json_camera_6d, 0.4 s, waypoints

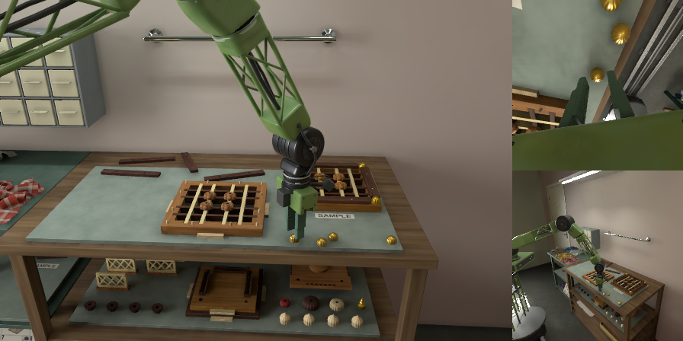R 95 156 1063, 1 91 42, 45 38 -81, 32. Base. Camera 625, -1 -91 -42
{"arm": {"position": [0.095, 0.156, 1.063], "rotation": [0.894, -0.195, 0.403, 0.448, 0.376, -0.811], "gripper": 0.032}, "base": [0.000, 0.000, 0.000]}

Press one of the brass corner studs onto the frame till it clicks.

{"arm": {"position": [0.096, 0.173, 1.072], "rotation": [0.894, -0.197, 0.403, 0.448, 0.376, -0.811], "gripper": 0.032}, "base": [0.000, 0.000, 0.000]}
